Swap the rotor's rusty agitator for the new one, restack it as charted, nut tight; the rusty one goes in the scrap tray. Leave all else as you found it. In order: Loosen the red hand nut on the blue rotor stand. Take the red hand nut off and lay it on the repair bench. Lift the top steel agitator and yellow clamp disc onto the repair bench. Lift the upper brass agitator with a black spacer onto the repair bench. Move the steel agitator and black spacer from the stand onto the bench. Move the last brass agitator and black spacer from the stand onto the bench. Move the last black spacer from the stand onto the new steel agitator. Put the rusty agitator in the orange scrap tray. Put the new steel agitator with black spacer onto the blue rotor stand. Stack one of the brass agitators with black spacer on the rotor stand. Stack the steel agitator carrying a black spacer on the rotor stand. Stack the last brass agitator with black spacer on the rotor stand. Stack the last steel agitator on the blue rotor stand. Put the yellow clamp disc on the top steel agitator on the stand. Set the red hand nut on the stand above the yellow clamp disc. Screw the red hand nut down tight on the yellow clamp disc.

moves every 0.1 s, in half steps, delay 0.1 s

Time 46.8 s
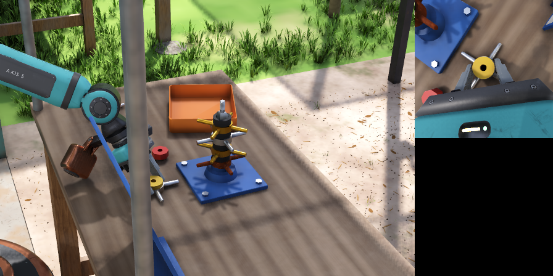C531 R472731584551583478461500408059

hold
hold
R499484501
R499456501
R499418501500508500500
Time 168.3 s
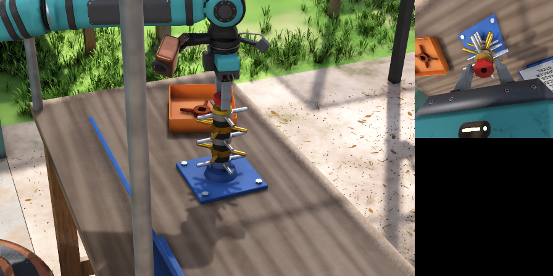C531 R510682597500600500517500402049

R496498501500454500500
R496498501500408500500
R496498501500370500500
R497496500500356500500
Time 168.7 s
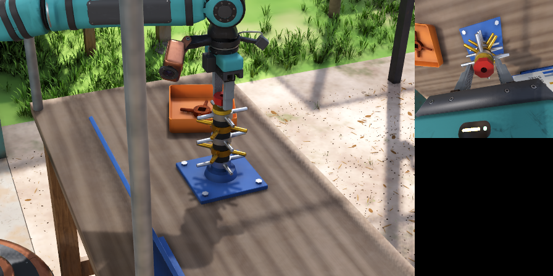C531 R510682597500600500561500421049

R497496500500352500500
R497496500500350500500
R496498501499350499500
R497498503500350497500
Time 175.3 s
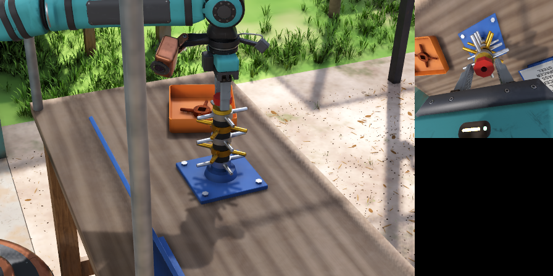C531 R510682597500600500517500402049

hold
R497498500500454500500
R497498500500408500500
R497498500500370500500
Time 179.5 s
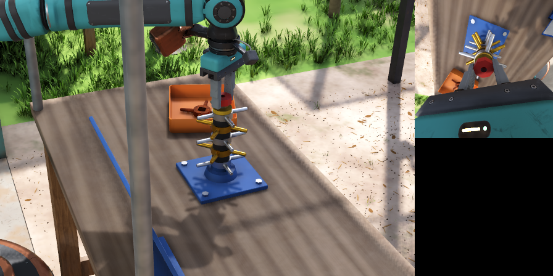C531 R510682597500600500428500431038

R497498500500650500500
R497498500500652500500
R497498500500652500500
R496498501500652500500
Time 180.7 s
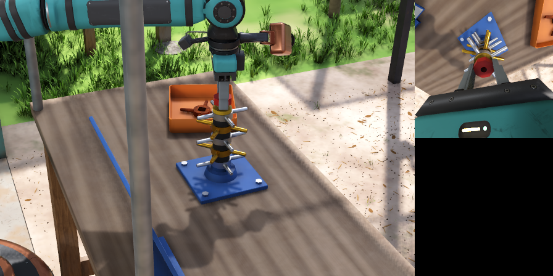C531 R510682597500600500516500599038

R496498501500652500500
R496498501500652500500
R496498501500652500500
R496498501500652500500
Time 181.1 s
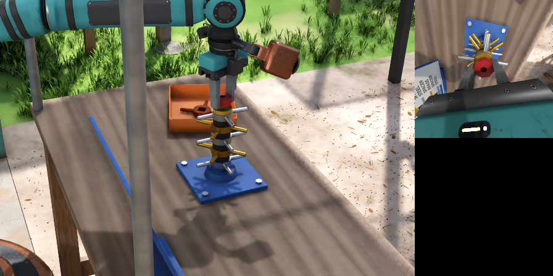C531 R510683597500600500584500555038

R496498501500652500500
R496498501500652500500
R496498501500652500500
R496498501500650500500
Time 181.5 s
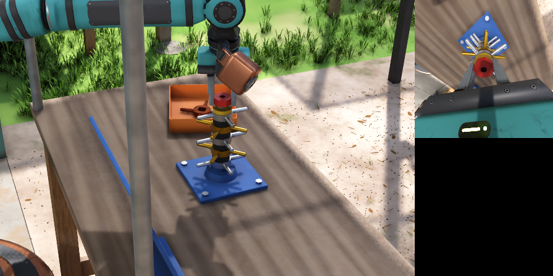C531 R510683597500600500597500474038

R496498501500650500500
R496496501500646500500
R497496503500622500500
R496496501500590500511
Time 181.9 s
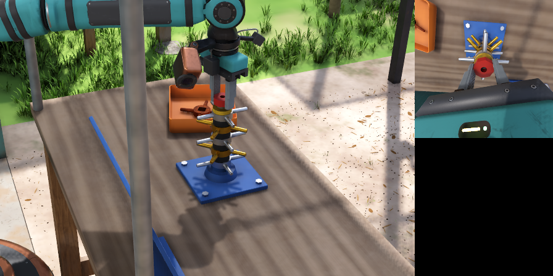C531 R510683597500600500547500411038

R496496501500552500500
hold
R499498501
R499498501500502500500
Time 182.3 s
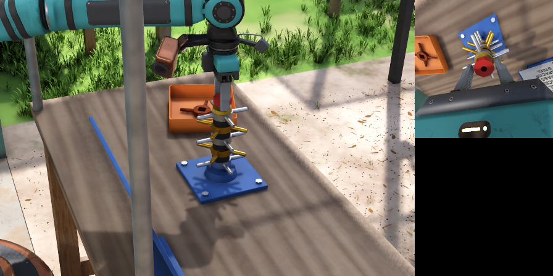C531 R510682597500600500518500402049

R499498501
hold
hold
R497498500500454500500
R497496500500408500500
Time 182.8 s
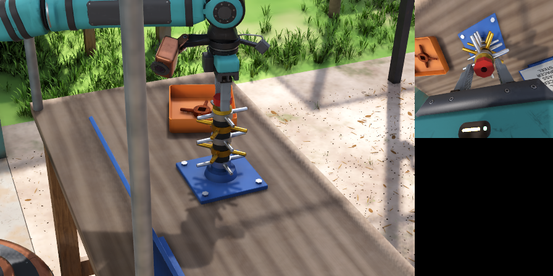C531 R510683597500600500518500402049

R497496500500370500500
R499496501500356500500
R497498503500352497500
R497498503500350497500
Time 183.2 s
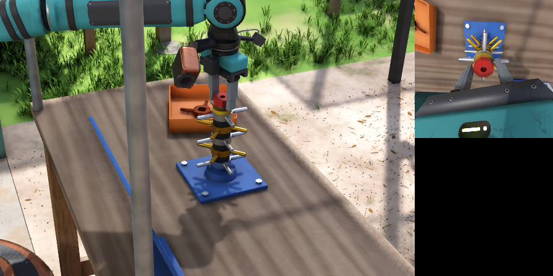C531 R510683597499600500576501435049

R496498501500350497500
R497496500499350499500
R497496500499350499500
R497496500499350499500
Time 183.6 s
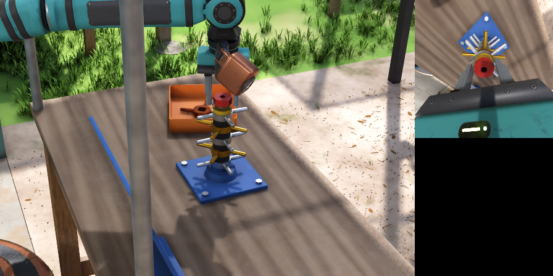C531 R510683597500600500599500512049

R496498501500350500500
R496498501501350499500
R499498501501350499500
R499496501501350499500
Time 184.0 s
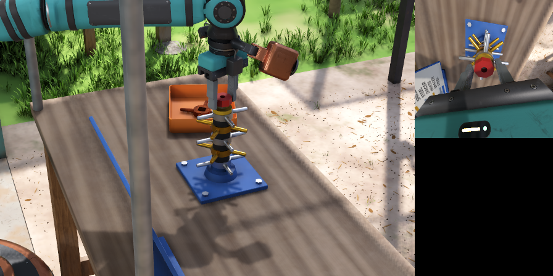C531 R510683597500600500557500582049

R499496501501350499500
R497496500500350500500
R497498500500350500500
R496498501500350500500
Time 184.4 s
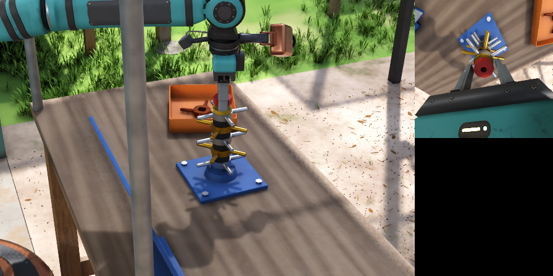C531 R510683597500600500478500597049

R496498501500350500500
R496496501500350500500
R499496501501350501500
R499498501501350501500
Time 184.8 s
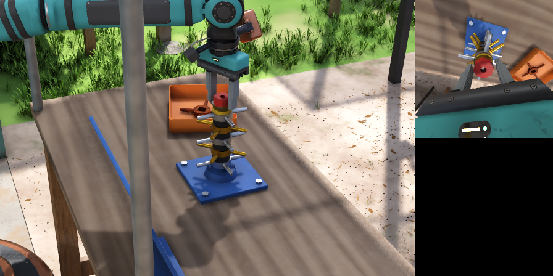C531 R510683597500600499413501549049

R499498501501350501500
R497498500500350500500
R497496500500350500500
R497496500500354500500
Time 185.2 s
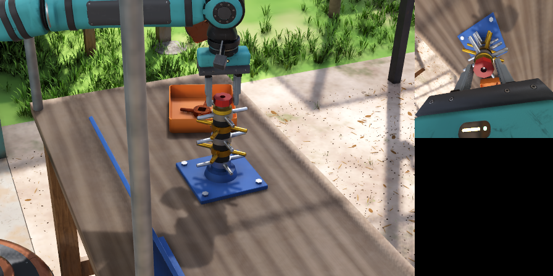C531 R510683597500600500409501458049

R499498501500376500500
R497498503499404501500
R497498503499442501500
R496496501499470501500
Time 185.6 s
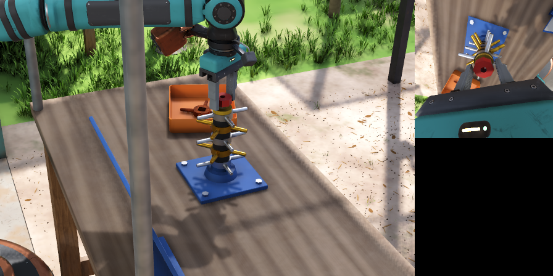C531 R510683597500600500445500416049

hold
R497496500500496500477
hold
hold
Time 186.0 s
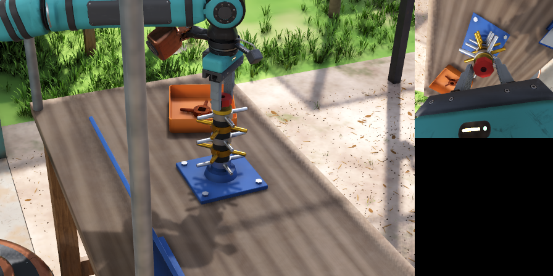C531 R510683597500600500453500412038

hold
hold
hold
R497498500499548499500
R497498500499594499500
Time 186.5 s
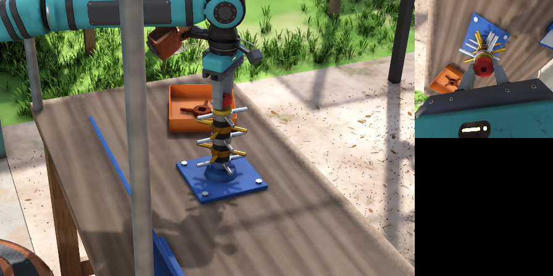C531 R510683597500600500449500414038

R497498500499630499500
R497498500500644500500
R497498500500648500500
R497498500500650500500
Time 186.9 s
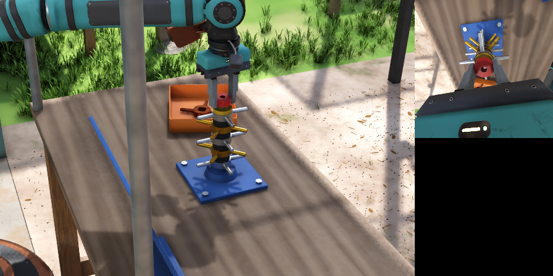C531 R510683597500600500404500472038

R497498500500652500500
R497498500500652500500
R497498500500652500500
R496498501500650500500
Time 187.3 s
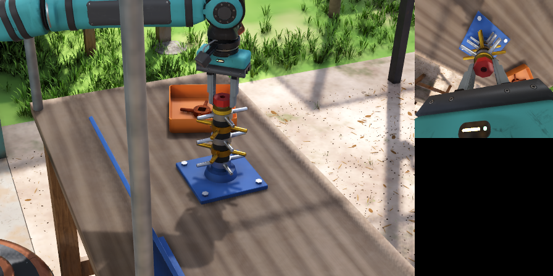C531 R510683597500600500415500552038

R496498501500650500500
R496498501500650500500
R496498501500652500500
R496498501500652500500
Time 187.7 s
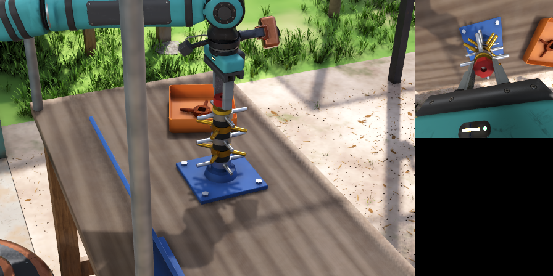C531 R510683597500600500492500600038

R496498501500652500500
R496498501500650500500
R496498501501650501500
R496498501501650501500
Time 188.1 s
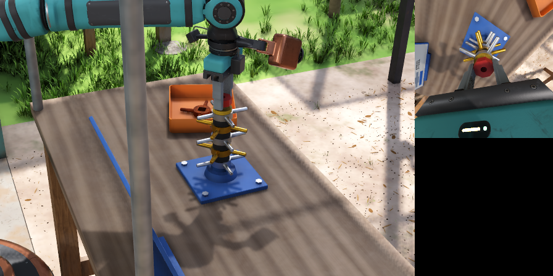C531 R510683597500600500560500580038

R496498501501652501500
R496498501500652500500
R496498501500650500500
R496498501500650500500
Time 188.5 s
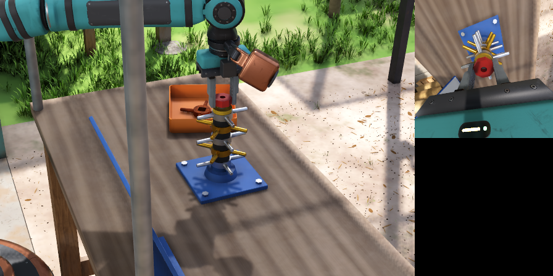C531 R510683597500600500600500508038

R496498501500650500500
R496498501500650500500
R496498501500650500500
R497498503500646500500
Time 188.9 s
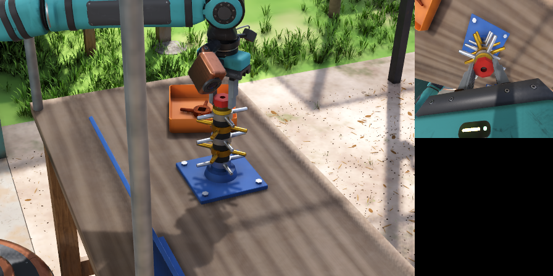C531 R510683597500600500573500432038

R497498503500624500500
R497498503500596500511
R496498501500560500500
hold
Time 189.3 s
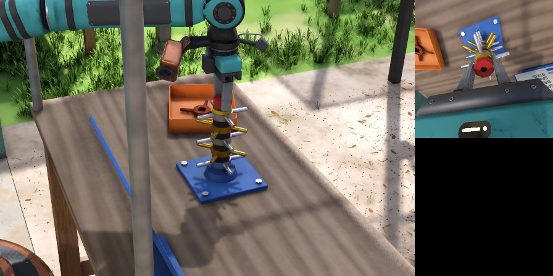C531 R510683597500600500522500402049

R497496500
hold
hold
hold
R499498501501452499500
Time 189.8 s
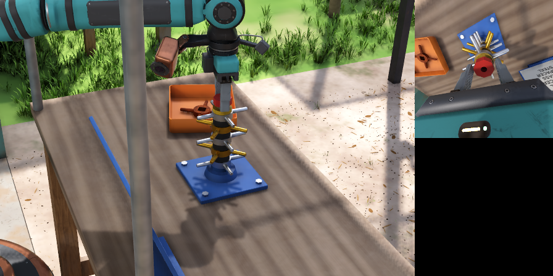C531 R510683597500600500517500401049

R499498501501406499500
R497498500500370500500
R496496501500356500500
R496496501500352500500
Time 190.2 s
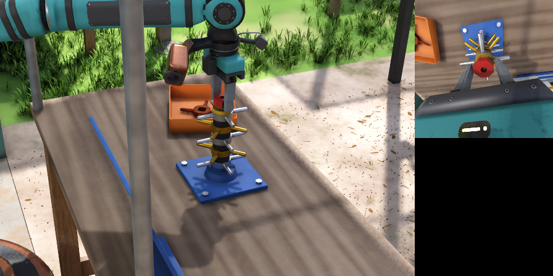C531 R510683597500600500561500421049

R497496503499350499500
R499498501499350499500
R499498501500350497500
R497498500501350499500
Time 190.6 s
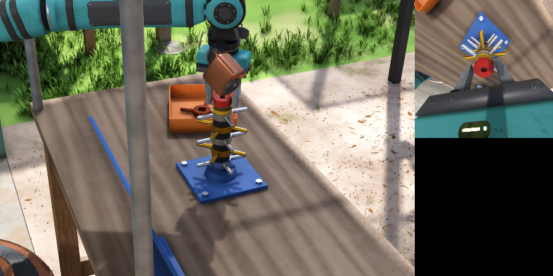C531 R510683597500600500600500502049

R497496500501350499500
R496496501499350499500
R496496501500350497500
R496496501500350497500
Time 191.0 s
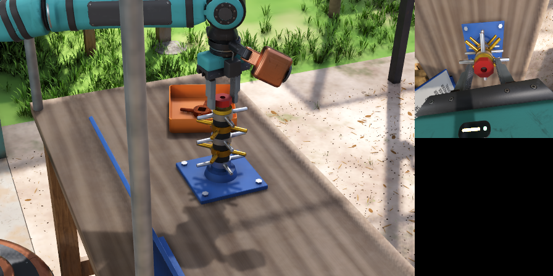C531 R510683597500600500565500576049

R497496500501350499500
R499498501500350500500
R499498501500350500500
R499498501500350500500
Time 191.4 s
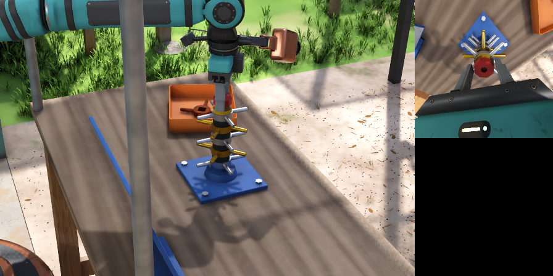C531 R510683597500600500498500600049

R497496500500350500500
R497496500500350500500
R496498501501350501500
R496498501501350501500
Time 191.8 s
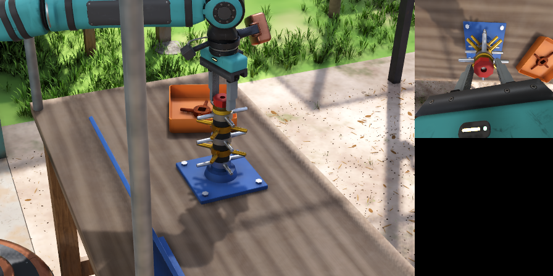C531 R510683597500600499424501566049

R497498500501350501500
R499498501500350500500
R499496501500350500500
R497496503500350500500
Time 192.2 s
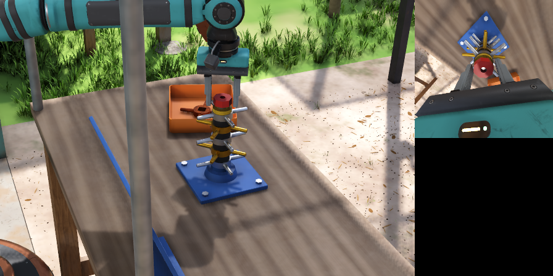C531 R510683597500600500401500488049

R496496501500354500500
R497498500499376501500
R497498500499404501500
R499498501499442501500
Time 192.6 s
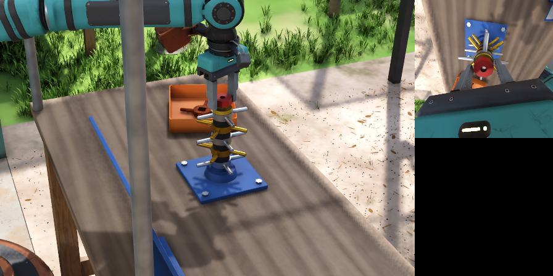C531 R510683597500600500437501422049

hold
R497496503500490500500
R496496501500498500477
hold
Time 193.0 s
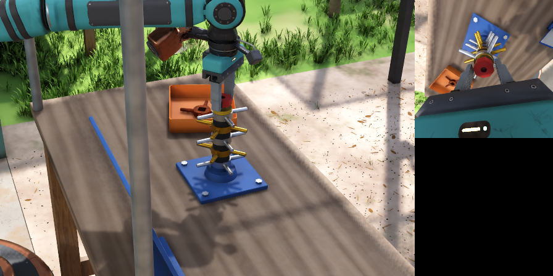C531 R510683597500600500453500412049

hold
hold
hold
hold
R497498500500546500500
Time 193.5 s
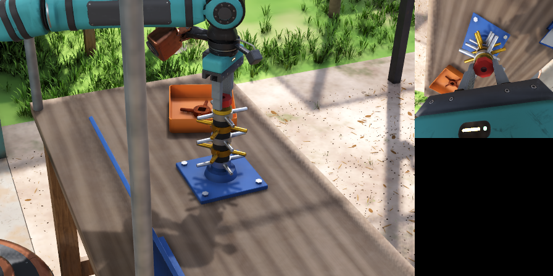C531 R510683597500600500452500412038

R497498500500592500500
R497498500500630500500
R497498500500644500500
R497498500500648500500
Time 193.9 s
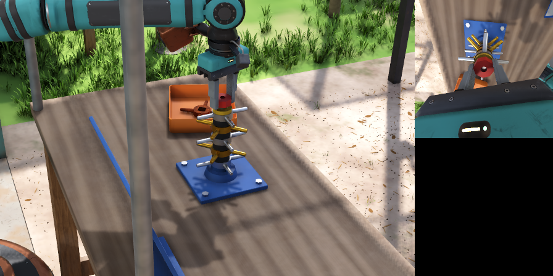C531 R510683597500600500412500453038

R497498500500650500500
R497498500500652500500
R497498500500652500500
R497498500500652500500
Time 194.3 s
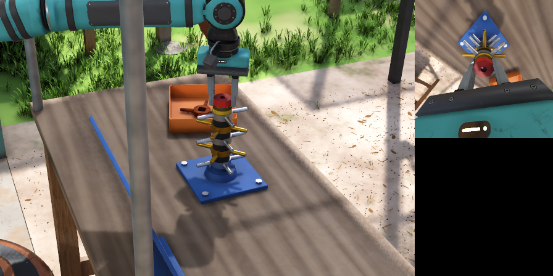C531 R510683597500600500406500533038

R496498501500650500500
R496498501500650500500
R496498501500652500500
R494498500500652500500
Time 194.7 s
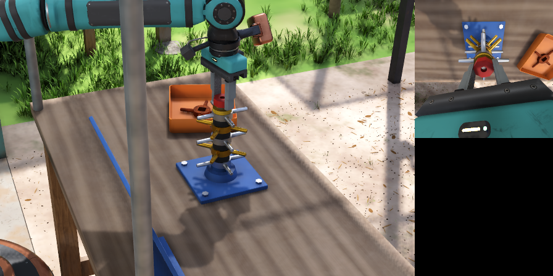C531 R510683597500600500461500592038

R494498500500650500500
R494498500500642500500
R496498501500630500500
R496498501501600501500
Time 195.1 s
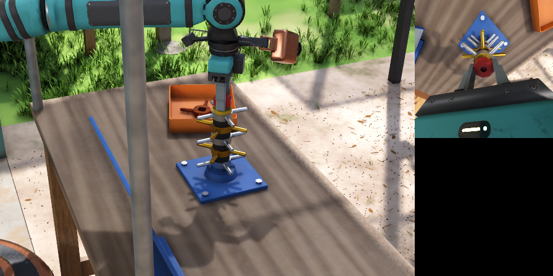C531 R510683597500600500539500592038

R496498501501570501500
hold
R496496501500518500500
hold
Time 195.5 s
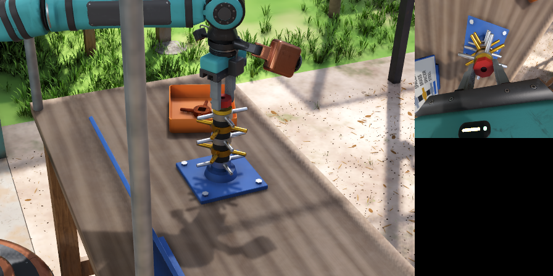C531 R510683597500600500563500577038

hold
hold
hold
R496498501500548500500
R496498501500596500500
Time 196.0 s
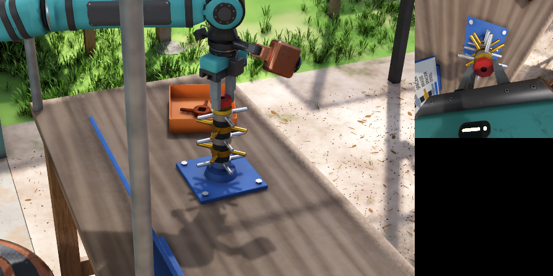C531 R510683597500600500565500576038

R496498501500632500500
R496498501500646500500
R496498501500650500500
R496498501500654500500
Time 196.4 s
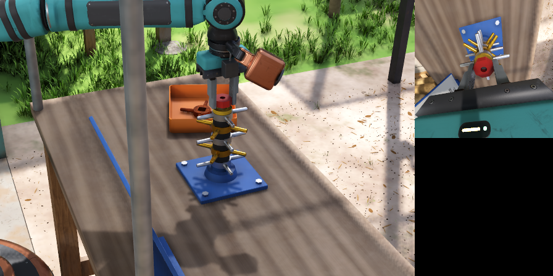C531 R510683597500600500598500519038

R497498503500654500500
R497498503500650500500
R497498503501628499500
R497498503501602499500
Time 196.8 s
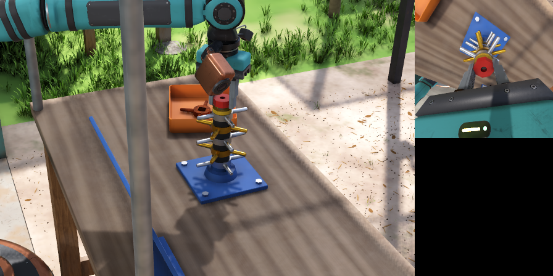C531 R510683597500600500582500442038

R497496503500566500500
hold
hold
hold
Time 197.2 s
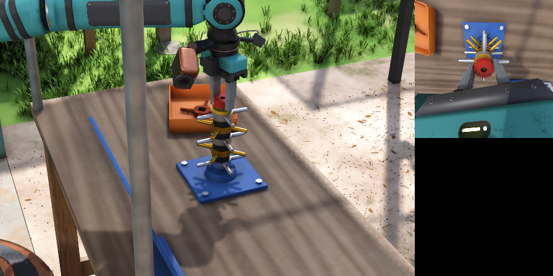C531 R510683597500600500557500418040

hold
hold
R496496501501506499516
hold
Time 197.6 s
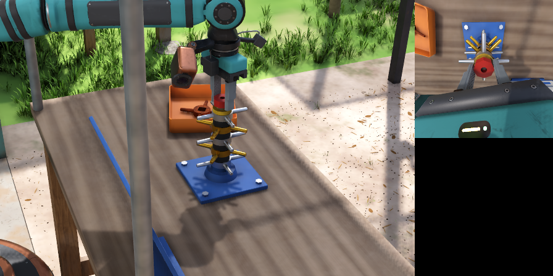C531 R510683597500600500557500418046

hold
R497498500500502500500
R497484500500500500507
R497456500
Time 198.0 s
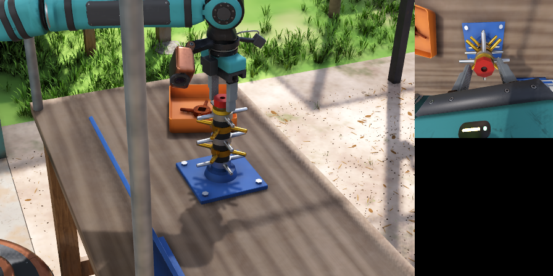C531 R510683597500600500555500417063

R497420500500500500511
R499388501
R499380501500500500506
R496390501
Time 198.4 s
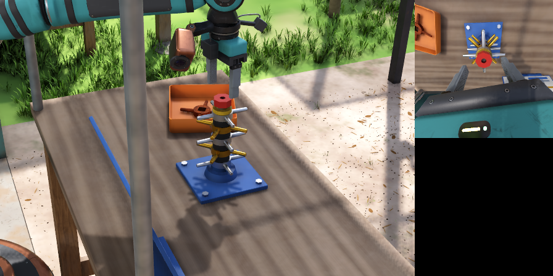C531 R510668597500600500555500417080

R496420501
R496452501
hold
hold
